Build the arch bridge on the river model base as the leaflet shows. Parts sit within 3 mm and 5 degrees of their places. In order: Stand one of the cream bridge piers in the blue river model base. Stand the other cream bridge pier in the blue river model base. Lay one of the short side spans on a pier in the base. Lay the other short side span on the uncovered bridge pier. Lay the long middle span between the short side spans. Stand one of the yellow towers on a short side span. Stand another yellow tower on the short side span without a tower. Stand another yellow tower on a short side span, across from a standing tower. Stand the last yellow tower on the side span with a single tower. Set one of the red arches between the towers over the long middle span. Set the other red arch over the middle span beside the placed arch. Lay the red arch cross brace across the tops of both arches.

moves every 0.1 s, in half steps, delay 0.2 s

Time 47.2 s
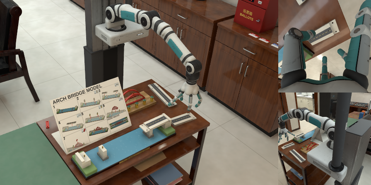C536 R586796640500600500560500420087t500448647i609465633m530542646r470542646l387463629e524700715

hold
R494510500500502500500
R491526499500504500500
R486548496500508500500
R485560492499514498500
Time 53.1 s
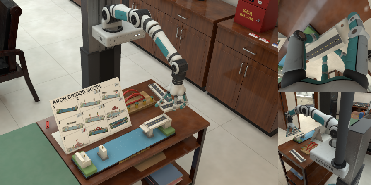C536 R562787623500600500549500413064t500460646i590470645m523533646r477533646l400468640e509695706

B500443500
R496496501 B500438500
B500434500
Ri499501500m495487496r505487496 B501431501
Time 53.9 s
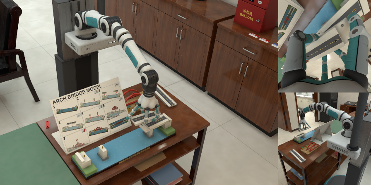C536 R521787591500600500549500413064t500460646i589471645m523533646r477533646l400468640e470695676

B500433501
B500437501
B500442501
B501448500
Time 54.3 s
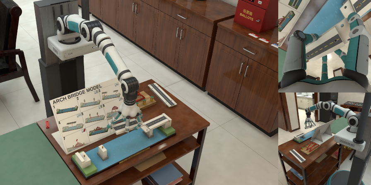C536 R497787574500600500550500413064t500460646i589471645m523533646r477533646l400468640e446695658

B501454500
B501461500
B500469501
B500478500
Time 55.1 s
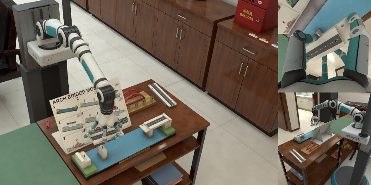C536 R473787555500600500550500413064t500460646i589471645m523533646r477533646l400468640e419695638

hold
hold
R494498500
R488502493500498500500
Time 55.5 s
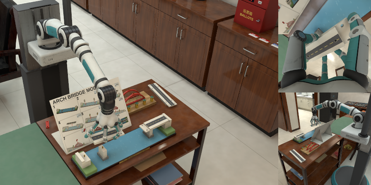C536 R474787556500600500550500413064t500460646i589471645m523533646r477533646l400468640e420695638

R477506486500496500500
R461516474500492500500
R448524468500488500500
R446534468498486501500
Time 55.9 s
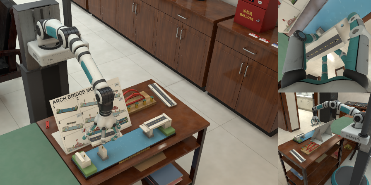C536 R471788554500600500552500414064t500460646i589471645m523533646r477533646l400468640e419696637

R456540474498488501500
R474536485500492500500
R488528495500496500500
R496512499m496486496
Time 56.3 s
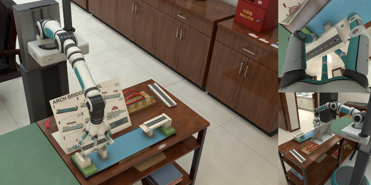C536 R461797547500600499559500419064t500460646i589471645m523533646r477533646l400468640e415701633

hold
hold
Ri507498496l497499498
Ri509497495m495487496r504487496
Ri509497495
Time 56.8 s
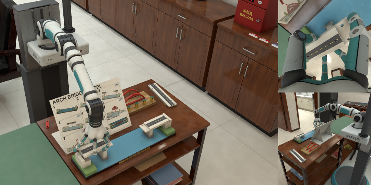C536 R461799546500600499560500420064t500460646i589471645m524532646r477532646l400468640e414704632

Ri509497495l497499497
Ri508497495l497499497
Ri506498495
Ri504499497
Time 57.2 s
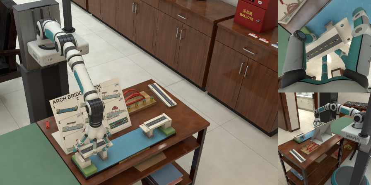C536 R461799546500600499560500420064t500460646i599468639m524532646r477532646l397467638e414704632

Ri504499496l497499497
hold
hold
Ri505498496l497499497
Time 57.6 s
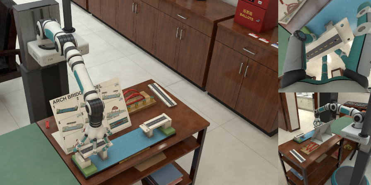C536 R461799546500600499560500420064t500460646i606466635m524532646r477532646l399468639e414704632

hold
hold
Rl497499498
hold
hold
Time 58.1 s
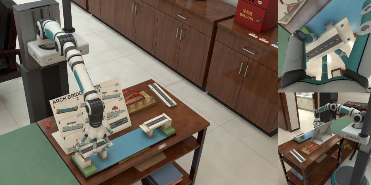C536 R461799546500600499560500420064t500460646i611464630m524532646r477532646l401468641e414704632

Rl497499498
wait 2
Rl497499497
hold
Rl497499497
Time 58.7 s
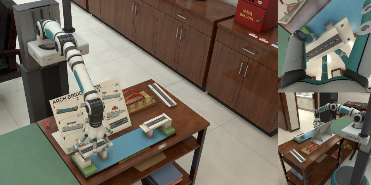C536 R461799546500600499560500420064t500460646i611464630m524532646r477532646l397467638e414704632

Rl497499497
Rl497499497
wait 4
R499504502l494498495
R499510502
R499512502
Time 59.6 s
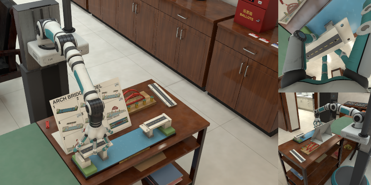C536 R461799546500600499560500420064t500460646i611464630m524532646r477532646l400468640e414704632

R499508502
R497506503l494498495
R497504503
hold
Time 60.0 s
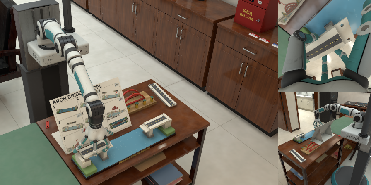C536 R461802547500600499560500420064t500460646i611464630m524532646r477532646l399467639e415706632

hold
hold
Rl494498495
hold
hold
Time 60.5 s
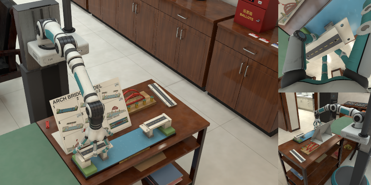C536 R461803547500600499560500420064t500460646i611464630m524532646r477532646l396467637e415706632

Rl495498495
Rl495498495
Rl495498495
Rl494498495
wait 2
R499502502
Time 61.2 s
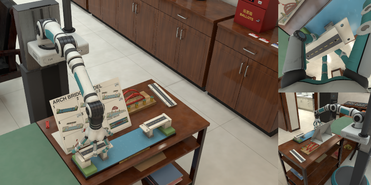C536 R461803547500600499560500420064t500460646i611464630m524532646r477532646l392465634e415706632

R499506502
R498508501
R498506501
hold
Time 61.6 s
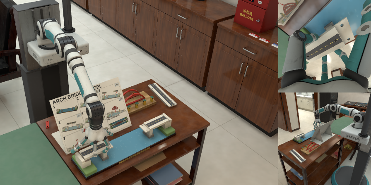C536 R461804547500600499560500420064t500460646i611464630m524532646r477532646l389464631e415707632

R497500503
hold
hold
hold
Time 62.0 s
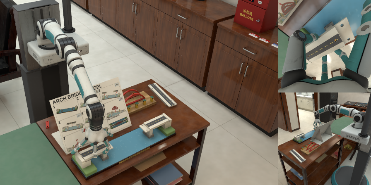C536 R461805547500600499560500420064t500460646i611464630m524532646r477532646l389464631e415708632

hold
hold
R499500502
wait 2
Rt500508497m497493498r502493498l497499497
Rt500499500m500499500r500499500l499500500
Rm500501500r500501500
Rm501501500r499501500l501500501
Rt500500499l501500501
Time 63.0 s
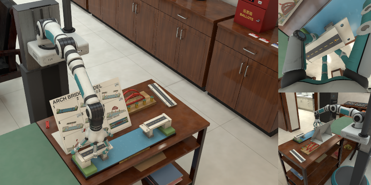C536 R461805547500600499560500420065t500459646i611464630m524532646r477533646l388464630e415708632

Rt500499500m501501500r499501500
Rt500495500m504504500r497504500l500500501
Rt500490500m507508500r493508500l499500499
Ri501500499m506507500r494507500
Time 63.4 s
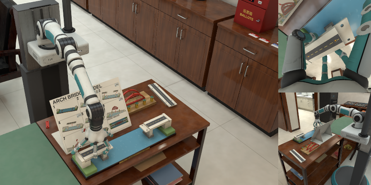C536 R461806547500600499560500420070t500456646i611464630m525535646r475535646l389464631e415708632

Rt500495500m503505500
Rl497499497
hold
R499488502i500500501
R499468502
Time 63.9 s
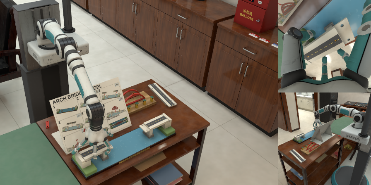C536 R461806547500600499560500420087t500448646i612464629m530542646r470542646l390465632e415708632

R510450518i500499500l497499497
R530442543i499500500
R552440568
R568442586i503499497
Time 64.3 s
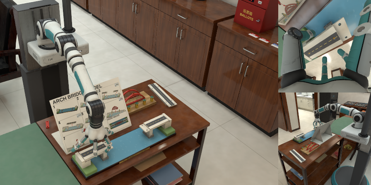C536 R463799549500600499560499420088t500448646i612463630m530542646r470542646l389464631e416698634

R574448597i504499496
R575452601i504499496
R575458602i504499497
R575462602500502500500
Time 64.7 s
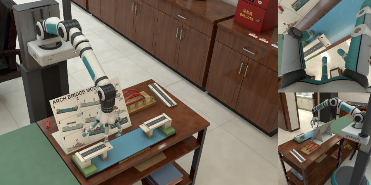C536 R475788565500600499560499420088t500448646i610464631m530542646r470542646l388464630e420686642

R574466605502520499500i503499497
R572470606502548499500i501500499
R570476606502570499500
R570482604499580498500
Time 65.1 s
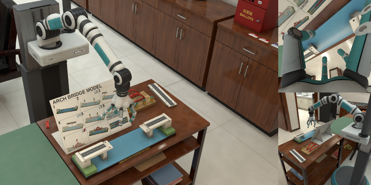C536 R492781587500600499555499417088t500448646i613463629m530542646r470542646l388464630e427675654

R567484603499584498500
R566488605502584499500
R566492605502584499500
R564498606501584498500
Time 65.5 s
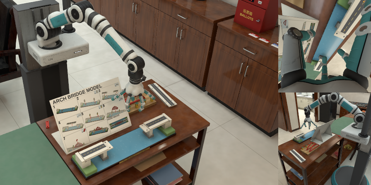C536 R507777609500600498503498400088t500448646i613463629m530542646r469542646l388464630e433671665

R562502607499584498500
R563506608499584498500
R561514609499580498500
R559522612501558498500
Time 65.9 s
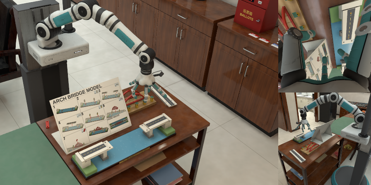C536 R522776632499600499444499417088t500448646i613463629m530542646r469542646l388464630e439671675

R560528613502536499500
R555536613
R553544611
R548552609499500498500
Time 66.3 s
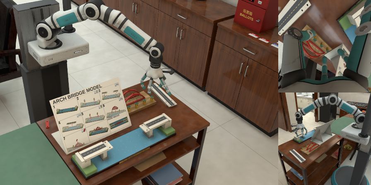C536 R535781656499600499414499449088t500448646i613463629m530542646r469542646l388464630e447676685

R543562606
R535574600
R529582594
R520586580
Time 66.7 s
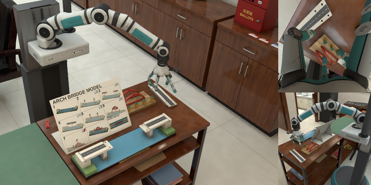C536 R546793679499600499413499451088t500448646i613463629m530542646r469542646l388464630e454688695

R511584562
R503568537
R499546517
R497520505
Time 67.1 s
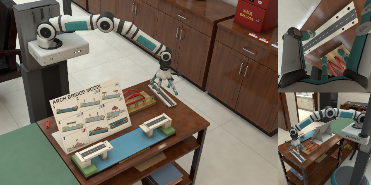C536 R551813698499600499413499451088t500448646i613463629m530542646r469542646l388464630e460706704

hold
hold
hold
hold
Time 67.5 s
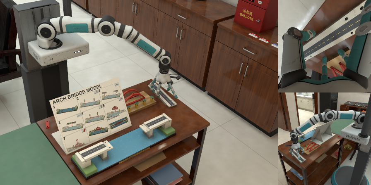C536 R552818699500600499413499451088t500448646i613463629m530542646r469542646l388464630e461708704

R496496499
hold
R498496499
hold
hold
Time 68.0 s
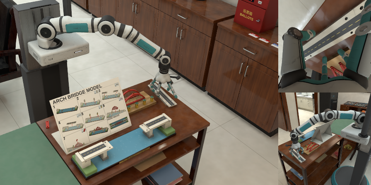C536 R552817699500600499413499451088t500448646i613463629m530542646r469542646l388464630e461708704

R496500501
R496512501
R496526501502500499500
R498530501
R498522499
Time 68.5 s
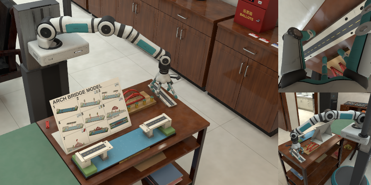C536 R551820699500600499413499451088t500448646i613463629m530542646r469542646l388464630e461710704

R496512499
hold
R496498501
hold
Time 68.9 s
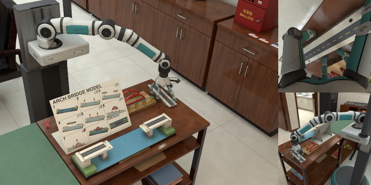C536 R552824698500600500413500451088t500448646i613463629m530542646r469542646l388464630e461713704

Rt500501501m499499501r501499501l499499499
Rt500505501m497496501r503496501
Rt500508500m495493500r505493500
Rt500510500m494491500r506491500l499500499
Rt500504500r504494500
Rt500505499i499500501m498496499r503496499l500501500
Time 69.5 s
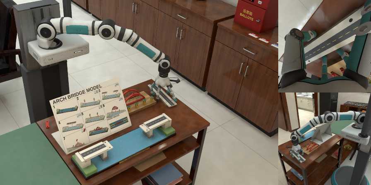C536 R551824698500600500413500451080t500452647i613463629m528540647r472539647l388463630e461713704

Rt500511497i494502505m496494498r505494498l502501502
Rt500517494m493490496r508490496l505501504
R498494499i494502505m493490496r507489496l506502505
R497478497t500516495i494502505m492488496r508487496l507502505
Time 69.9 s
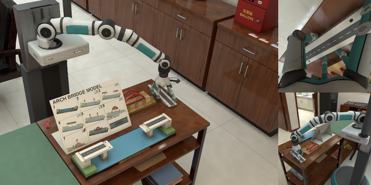C536 R552824699500600500413500451066t500458646i612464630m524533646r476533646l390465632e461713704

R495456491i494502505l505502504
R490434467r507487496l504501503
R483420438i494502505
R477420413
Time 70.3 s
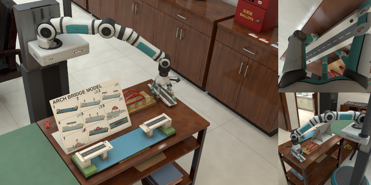C536 R551820698500600500413500451064t500460646i607465634m523533646r477533646l397466637e461710703

R473430399
R468440390500490500500
R465446387500478500500
R463450386498454501500t500517494i494502505l503501502
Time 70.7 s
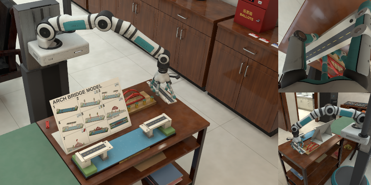C536 R548805681500600500413500451063t500460646i606465635m523533646r477532646l397466638e457696695

R462456384498432501500
R462460384500420500500
R460464383501418502500
R457466381500418500500
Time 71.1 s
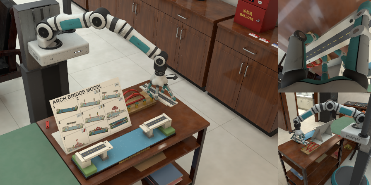C536 R541795656500600500433500426063t500460646i606466636m523533646r477532646l398466638e452688684

R455472382500418500500
R452476383498418501500i494502504m494488496r506487495
R450480384498418501500
R448484384500418500500
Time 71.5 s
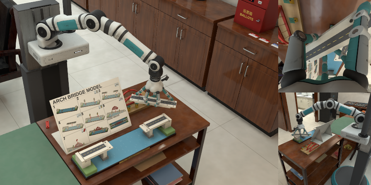C536 R531789628500600500495500400063t500460646i605466636m523533646r477532646l398466638e446688669

R444490385500422500500
R441498388500442500500
R437502392500464500500
R430514396500482500500
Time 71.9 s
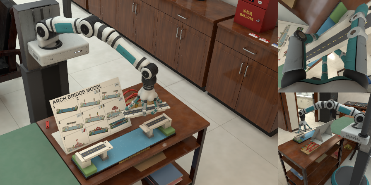C536 R520786603500600500550500413063t500460647i602467638m523533646r477532646l398466638e440693658

R426524403
R428538422
R436548442
R457548469
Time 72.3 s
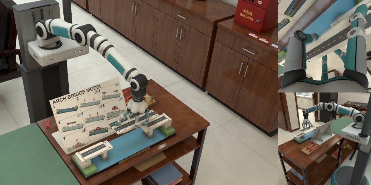C536 R506791581499600501560501420063t500460647i602467638m523533646r477532646l398466638e434701648

R478538488
R492520500m495488497r506487496
hold
hold
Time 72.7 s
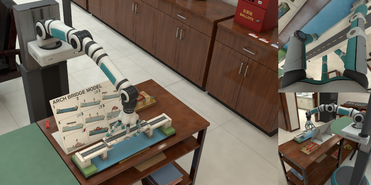C536 R499801575499600500560501420063t500460647i602467638m523532646r477532646l398466638e433705645

R496498501504500499500
R499504502508500498500
R497510503508500500500
R496508501
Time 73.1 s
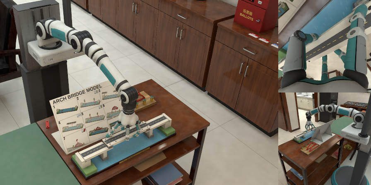C536 R499801575500600501560501420064t500460647i602467638m523532646r477532646l398466638e432705645

R494504500
R493498498
R494500500498500501500
R496502501497500503500
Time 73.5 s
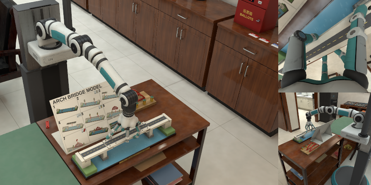C536 R498803575500600505560504420064t500460647i602467639m523532646r477532646l398466638e432710644

R496502501497500503500
R496498501
R496496501
hold
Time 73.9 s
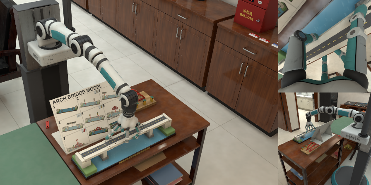C536 R498804575498600503560504420064t500460647i602467639m523532646r477532646l398466638e433711644

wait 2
R499496502
R499498502m495487496r505487496
R496500501
R496500501
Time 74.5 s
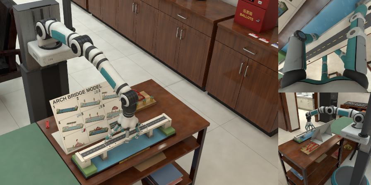C536 R498804575498600503560503420064t500460647i602467639m523532646r477532646l398466638e433711644

hold
hold
hold
hold
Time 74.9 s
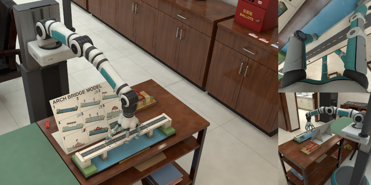C536 R498805575498600503560504420064t500460647i602467639m523532646r477532646l398466638e433712644

R497498503
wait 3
R496500501t500509497i499500501m498493498r502493498l501501501
Rt500499500i501500500m500499500r500499500l499500500
Rm500501500r500501500
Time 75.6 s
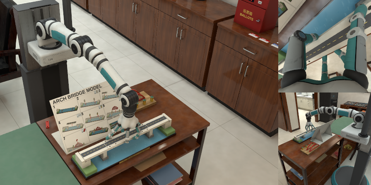C536 R499805575498600503560504420064t500460647i602467639m523532646r477532646l398466638e433711644

Ri499501501m501501500r499501500l501500501
Rt500500499
Rt500499500m501501500r499501500l504501503
Rt500495500m504504500r497504500l501500501
Rt500493500i505498496m506506500r495506500l495499496
Rt500495500m504505500r496505500
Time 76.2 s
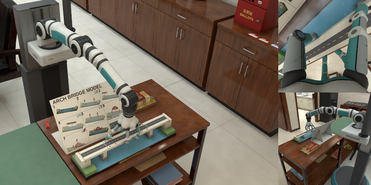C536 R498805575498600503560504420069t500457647i603467638m524535646r476535646l397466638e433712644

Ri511497491l489497490
Ri506498495r499501500l490497491
Ri504499496l494499494
R496490501i502499498l497499497
